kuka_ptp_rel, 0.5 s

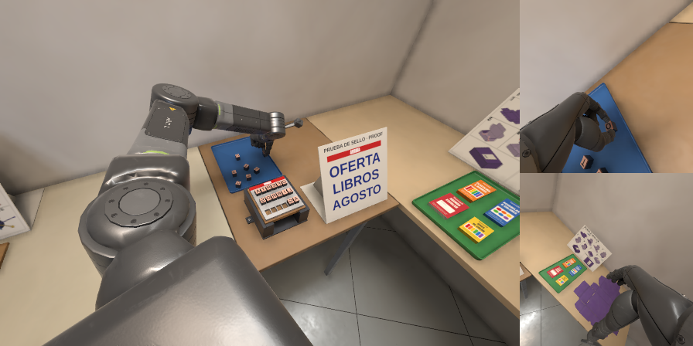R joints 133 21 -81 42 -94 101 -159, 540 -216 646, 0 0 -100, 100 0 0, 96, tips 15 -12 123, 21 106 124, 4 106 125, -13 107 122, -28 104 102. L joints 77 68 -102 80 49 -68 104, 464 578 49, 1 0 -100, -27 -96 0, 4, tips 15 -34 124, 16 -61 125, 6 -44 70, -10 -40 62, -21 -40 56. Torso joints 381. Base. Head 52 47. Camera 42 66 623, 42 54 -73, 79 -61 0

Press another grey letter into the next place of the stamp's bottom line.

R: PTP_REL {A1 -0.23, A2 0.06, A3 -0.03, A4 0.19, A5 -0.02, A6 -0.16, A7 0.11}
L: PTP_REL {A1 6.84, A2 4.68, A3 3.17, A4 29.98, A5 1.13, A6 -24.53, A7 13.35}
L: GRIP(0.0)
L: SET_middle({middle_x 0.1, middle_y -0.2, middle_z -3.5})
L: SET_ring({ring_x 0.1, ring_y -0.8, ring_z -3.1})
L: SET_little({little_x -0.8, little_y -1.2, little_z -2.8})
SET_torso({t1 1.5})
